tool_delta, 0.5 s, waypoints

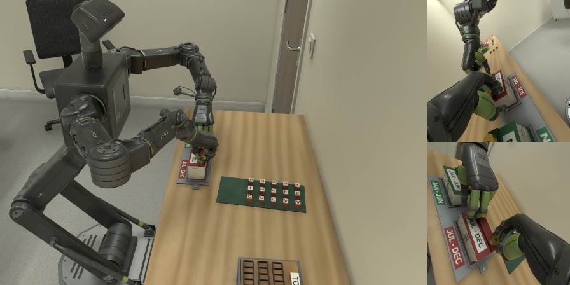R -8 790 1103, 5 100 5, 82 -7 57, 8, tips 6 35 122, 24 62 126, 6 56 123, -10 41 56, -22 41 51. L -33 804 1218, -1 96 -27, 4 27 96, 33, tips 15 -23 124, 24 -71 125, 6 -70 125, -10 -40 66, -21 -39 59. Base. Camera 880, 2 55 84, 100 -3 0

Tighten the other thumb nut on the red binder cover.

R504500500500491606503t509498501i499498499m500504502r500500505l501499504 L500504507498501500501t500500500i499501500m499498502l500500500 B500500500
